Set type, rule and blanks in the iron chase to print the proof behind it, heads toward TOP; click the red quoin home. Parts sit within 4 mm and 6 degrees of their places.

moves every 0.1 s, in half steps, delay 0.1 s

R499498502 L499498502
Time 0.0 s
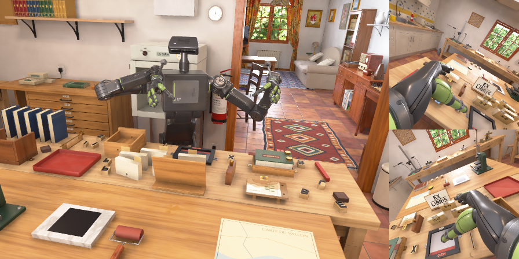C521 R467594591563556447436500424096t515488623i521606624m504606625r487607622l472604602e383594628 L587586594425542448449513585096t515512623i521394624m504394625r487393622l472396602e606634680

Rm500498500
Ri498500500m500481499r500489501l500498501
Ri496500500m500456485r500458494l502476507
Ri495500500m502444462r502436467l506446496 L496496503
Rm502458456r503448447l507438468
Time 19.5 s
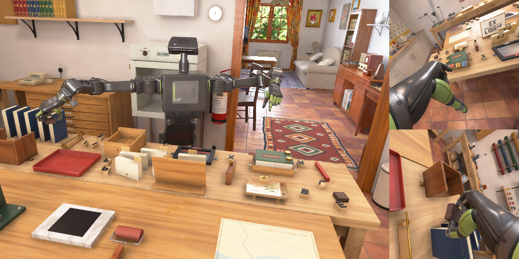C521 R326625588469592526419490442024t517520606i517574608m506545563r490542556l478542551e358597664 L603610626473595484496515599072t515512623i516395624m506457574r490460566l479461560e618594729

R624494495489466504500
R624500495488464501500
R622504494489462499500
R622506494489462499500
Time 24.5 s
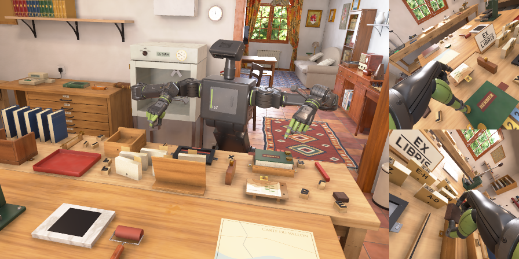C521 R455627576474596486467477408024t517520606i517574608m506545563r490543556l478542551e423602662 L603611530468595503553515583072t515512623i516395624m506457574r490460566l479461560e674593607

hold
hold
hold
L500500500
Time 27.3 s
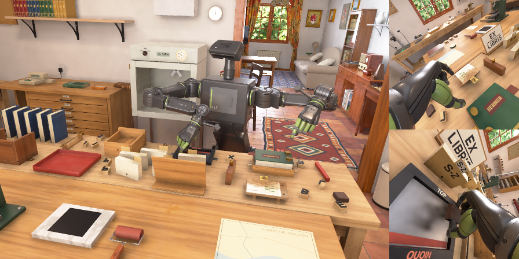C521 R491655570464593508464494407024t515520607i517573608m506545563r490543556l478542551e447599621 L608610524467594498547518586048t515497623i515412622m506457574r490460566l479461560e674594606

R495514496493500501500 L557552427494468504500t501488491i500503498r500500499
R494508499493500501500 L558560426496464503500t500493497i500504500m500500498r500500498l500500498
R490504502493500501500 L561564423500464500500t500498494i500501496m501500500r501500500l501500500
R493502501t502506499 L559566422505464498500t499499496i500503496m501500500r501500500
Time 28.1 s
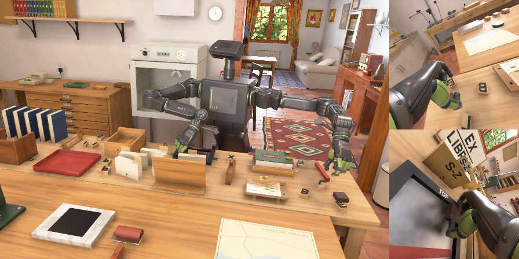C521 R489659568464593503464489407024t517520607i517573607m506545563r490543556l478542551e446601621 L635637489471595487501514599029t516484610i516423610m506457573r490460565l479461559e669598595

L539544446512484499500t500498498i500501500m500500499r500500499l500500499
L528532460508490497500t500495498i500503500m500500497r500500497l500500497e463510451
L517518475505494498500i501505499l501500497
L508506488t501496499m500500497r500500497
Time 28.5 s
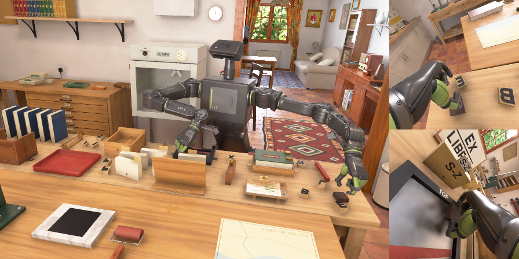C521 R489659568464593503464489407024t517520607i517573607m506545563r490543556l478542551e446601621 L643647478473596493491505600025t515481608i516425609m506457572r490460563l478461557e660602582

Lt501505499i500496498m500500503r500500502l500500502
Lt500506500r500500502
hold
Rt500505499i501496499 Lr500500502l500500502
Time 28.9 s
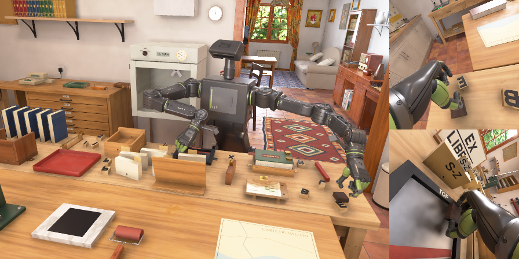C521 R489659568464593503464489407024t517520607i517573607m506545563r490543556l478542551e446601621 L643648477473596493490504599029t516484607i516423607m506457574r490460564l478461558e658602580

Rt500502500i500498500
Rt500499500i500501500 Ll501500501
Rt498497500i499503500
Rt498496501i499505500
hold
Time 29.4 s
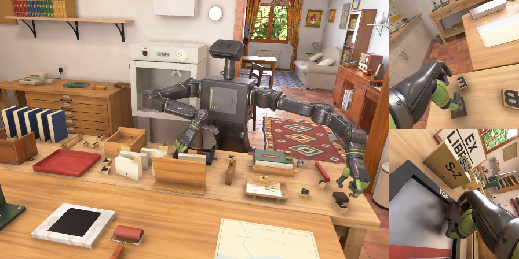C521 R489659568464593503464489407026t516518607i516574607m506545563r490543556l478542551e446601621 L643648477473596493490504599030t516485607i516422607m506457574r490460566l479461560e658602580

Rt501498500
Ri500501500
hold
hold
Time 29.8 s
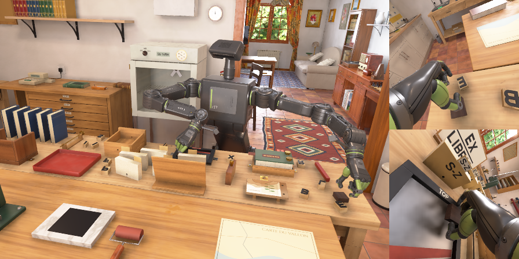C521 R489659568464593503464489407031t516515607i516578607m506545563r490543556l478542551e446601621 L643648476473596493490504599030t516485607i516422607m506457574r490460566l479461560e658602580

R498494504
R496484505
R492472507m500499504r500499502l500499501
R481456516495496493500m500500506r500498506l501498505
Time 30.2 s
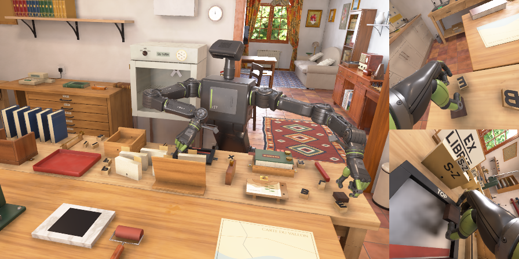C521 R489657568464593503464489407032t516515607i516578607m506545563r490543556l478542551e446601622 L643648476473596493490504599030t516485607i516422607m506457574r490460566l479461560e658602580

R468446525489492486500m500500506r500499504l500498504
R457440530486490478500m500500506r500497504l501498504e433476583
R452442535486490469500m500499505r500498504l500499504e426478609
R449446538485488462500m500499504
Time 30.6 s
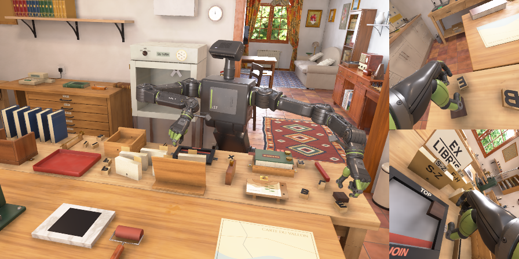C521 R482646573476597494468486406031t516515607i516578607m506544571r490540561l478539556e435596634 L643648477473596493490504599030t516485607i516422607m506457574r490460566l479461560e659603581

R446454539489488459500
R443470539493488459500r500500502l501500502
R441486540494490462500
R442498539496492467500r500501501
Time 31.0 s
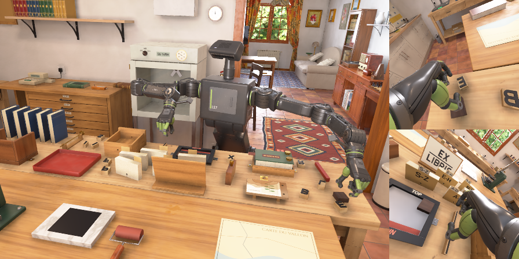C521 R471638581508599486472488405031t516515607i516578607m506543574r490539565l479539559e422596665 L643647477473596493490504599030t516485607i516422607m506457574r490460566l479461560e658603580

R449504533498492472500r500501501
R460508528499494479500
R471508519500496487500
R484504510
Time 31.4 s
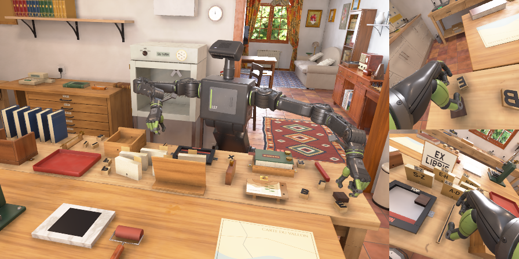C521 R462639588527595485475492403031t516515607i516578607m506543574r490540566l479539560e421598687 L643648477473596493490504599030t516485607i516422607m506457574r490460566l479461560e658603580

hold
hold
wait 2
R500500504
hold
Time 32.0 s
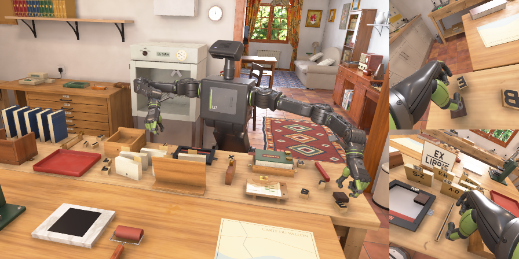C521 R461640588528595486476493403031t516515607i516578607m506543574r490540566l479539560e421599689 L643648477473596493490504599030t516485607i516422607m506457574r490460566l479461560e658603580

hold
hold
R501498503 L496504498
L493514492
L487524485
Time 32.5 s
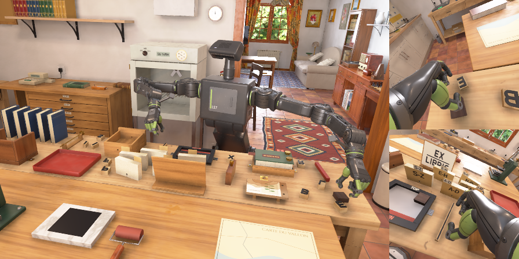C521 R461640588528595486476493403031t516515607i516578607m506543574r490540566l479539560e421599689 L643648476473596493490504599030t516485607i516422607m506457574r490460566l479461560e658603580

L484532481
L485536484
L490534489
L494526495
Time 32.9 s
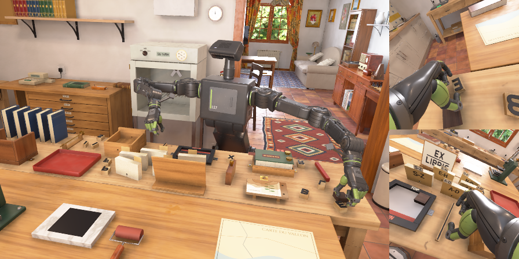C521 R461640588528595486476493403031t516515607i516578607m506543574r490540566l479539560e421599689 L640656472473596494490504599030t516485607i516422607m506457574r490460566l479461560e653606576

L497518501
L499506502
L499500502
hold
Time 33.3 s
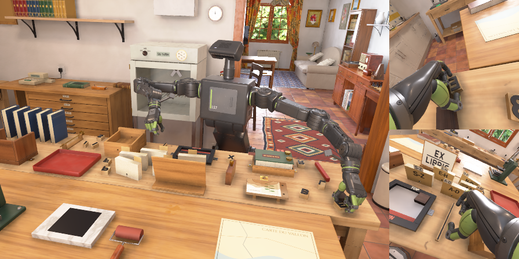C521 R461640588528595486476493403031t516515607i516578607m506543574r490540566l479539560e421599689 L640660471473596493490504599030t516485607i516422607m506457574r490460566l479461560e652608575

Lt501496499i501505500
Lt501495499
Li500505500
Lt500496500i500505500
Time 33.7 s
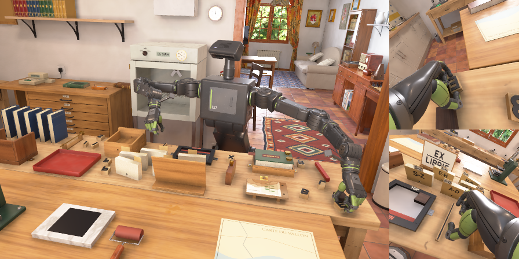C521 R461640588528595486476493403031t516515607i516578607m506543574r490540566l479539560e421599689 L639661471473596493490504599025t516481606i517426607m506457574r490460566l479461560e652608575

Lt499500500i500501500
Lt500497499i501503499m500500498r500500499l500500499
Lt501495499i501505498m500500497r500500497l500500497
Lt501494499
Lt501494499i501506499m500500497r500500497
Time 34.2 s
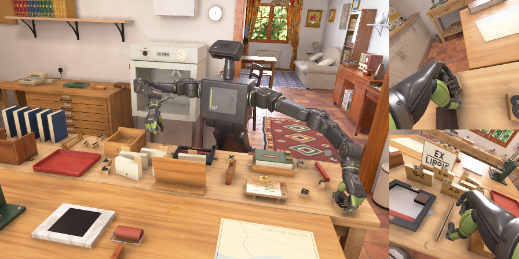C521 R461640588528595486476493403031t516515607i516578607m506543574r490540566l479539560e421599689 L639661471473596493490504599023t516480606i517427607m506457572r490460565l479461559e652608575

Lm500500497r500500497l501499498
Lm500500497l501499498
Li500506498m500500497r500500497l501499498
Lm501500497r500500497l500500498
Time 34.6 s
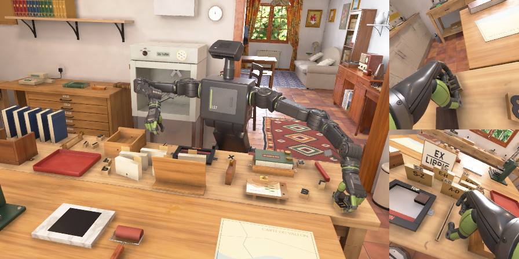C521 R461640588528595486476493403031t516515607i516578607m506543574r490540566l479539560e421599689 L639661471473596493490504599023t517480607i517427608m506456569r490460561l479460556e652608575

L498494504
L496482505t500494498m500500497r500499497l500500498
L489466508
L477450520496500500500
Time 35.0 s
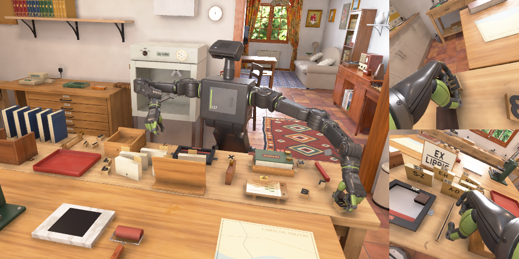C521 R461640588528595486476493403031t516515607i516578607m506543574r490540566l479539560e421599689 L639659472473596493490504599023t517480607i517428607m507456566r490460558l479460553e652608575

L463436531494500499500m500499498r500499499l500499499
L450422540494502499500
L438414546493502501500
L430416553491502500500m500499500r499499499l500499499
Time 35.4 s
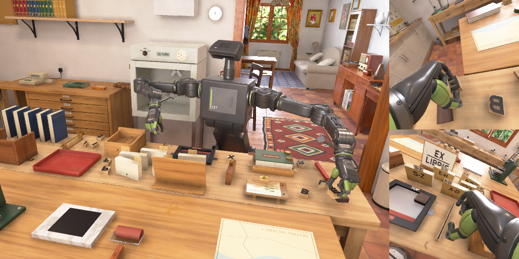C521 R461640588528595486476493403031t516515607i516578607m506543574r490540566l479539560e421599689 L632646477473596490491508599023t517480607i517427607m506456563r490459557l478459552e659603581

L421426560492502498500
L411448566494504499500
L405468570495506502500
L401486572496506500500e506492505
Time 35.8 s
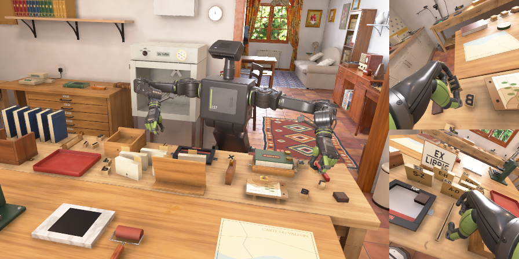C521 R461640588528595486476493403031t516515607i516578607m506543574r490540566l479539560e421599689 L614631489474595484493515599024t517480607i517427607m506455563r490458556l478458551e664600587

L400496574496504500500e498494499
L398498573496506500500e492500489
L401500572497508501500e484506479
L399498572499508502500e477506469
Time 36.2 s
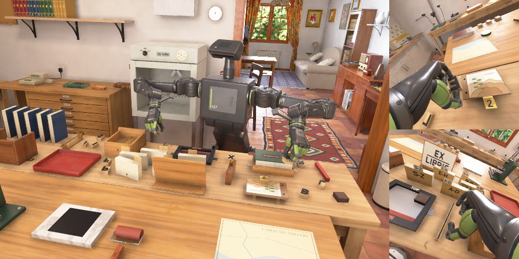C521 R461640588528595486476493403031t516515607i516578607m506543574r490540566l479539560e421598689 L593629505473594481496519598024t517480607i517427607m506455563r490458556l478458551e664599588

L402498571500506500500
L402498571500506500500
L401500572502508501500
L399498572503508499500
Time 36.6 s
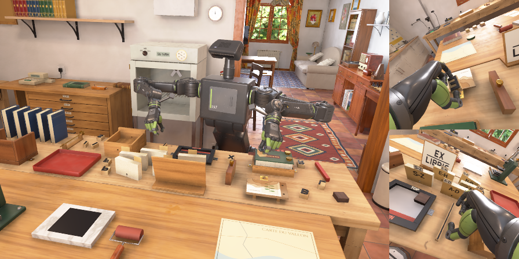C521 R461640588528595486476493403031t516515607i516578607m506543574r490540566l479539560e421598689 L571629521472594481501520598024t517480607i517427607m506455563r490458556l478458551e657601579

L399500572503508499500e422508436
L401504572504508500500e416504440
L404510571505510498500e402508444
R501498503 L405522568505510498500e399514452
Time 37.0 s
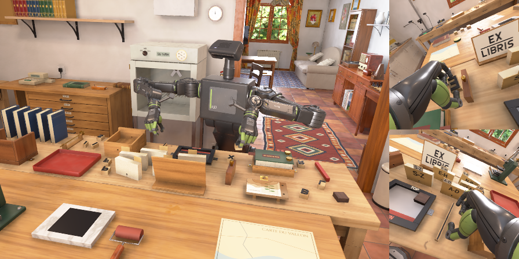C521 R461640588528595486476493403031t516515607i516578607m506543574r490540566l479539560e421598689 L548630537471595485507517598024t517480607i517427607m506455563r490458556l478458551e640603566

L405534568507508499500e396520459
L409538565507508499500
L408542567507508499500
L411542566507506499500
